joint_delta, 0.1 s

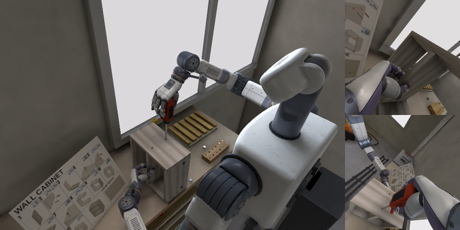R joints 75 24 -55 101 93 -80 -17, 476 31 422, 0 9 -100, 0 100 9, 36, tips 15 17 124, 21 67 126, 3 68 126, -12 61 121, -27 86 110. L joints -1 31 -20 88 124 -37 -19, 483 118 124, -2 -98 -18, -100 3 -3, 10, tips 20 -34 124, 23 -60 126, 7 -59 125, -10 -43 56, -22 -42 51. Torso joints 919. Base. Camera -71 545 1031, 54 -55 -64, -69 -73 4

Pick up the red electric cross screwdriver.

R500496495492499498498485t502534490i500476492m501483492r500499499l500500500 L501499496491497498500490t498476490i498514495m499512495r500500500l500500500 T499 B500500500
